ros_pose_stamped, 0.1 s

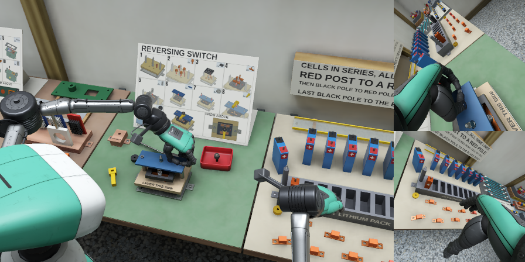R 535 -308 1069, 0 0 -100, 100 0 0, 96, tips 15 -12 123, 21 106 124, 4 106 125, -13 107 122, -28 104 102. L 533 121 947, -1 0 -100, -42 91 0, 1, tips 18 -34 107, 19 -55 108, 7 -45 62, -10 -43 56, -22 -42 51. Base. Camera -41 -550 1926, 50 52 -69, 68 -73 -5
right_pose: {position: {x: 0.5352, y: -0.3079, z: 1.0695}, orientation: {x: 0.707, y: 0.707, z: 0.000, w: 0.000}}
right_gripper: {position: 0.0960}
right_thumb: {thumb_x: 0.0149, thumb_y: -0.0120, thumb_z: 0.1231}
right_index: {index_x: 0.0211, index_y: 0.1056, index_z: 0.1242}
right_middle: {middle_x: 0.0039, middle_y: 0.1063, middle_z: 0.1253}
right_ring: {ring_x: -0.0125, ring_y: 0.1067, ring_z: 0.1216}
right_little: {little_x: -0.0282, little_y: 0.1044, little_z: 0.1022}
left_pose: {position: {x: 0.5331, y: 0.1207, z: 0.9472}, orientation: {x: 0.217, y: -0.976, z: -0.001, w: 0.002}}
left_gripper: {position: 0.0007}
left_thumb: {thumb_x: 0.0182, thumb_y: -0.0344, thumb_z: 0.1073}
left_index: {index_x: 0.0191, index_y: -0.0550, index_z: 0.1075}
left_middle: {middle_x: 0.0067, middle_y: -0.0453, middle_z: 0.0623}
left_ring: {ring_x: -0.0100, ring_y: -0.0426, ring_z: 0.0559}
left_little: {little_x: -0.0219, little_y: -0.0419, little_z: 0.0507}
base: {forward: 0.0000, left: 0.0000, turn_left: 0.000}

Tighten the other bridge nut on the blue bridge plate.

right_pose: {position: {x: 0.5348, y: -0.3085, z: 1.0687}, orientation: {x: 0.707, y: 0.707, z: 0.000, w: 0.000}}
left_pose: {position: {x: 0.5328, y: 0.1198, z: 0.9483}, orientation: {x: -0.021, y: -1.000, z: -0.001, w: 0.002}}
left_gripper: {position: 0.0000}
left_thumb: {thumb_x: 0.0183, thumb_y: -0.0414, thumb_z: 0.1030}
left_index: {index_x: 0.0200, index_y: -0.0499, index_z: 0.1046}
left_middle: {middle_x: 0.0067, middle_y: -0.0453, middle_z: 0.0622}
left_ring: {ring_x: -0.0101, ring_y: -0.0428, ring_z: 0.0558}
left_little: {little_x: -0.0216, little_y: -0.0419, little_z: 0.0505}
base: {forward: 0.0000, left: 0.0001, turn_left: 0.001}
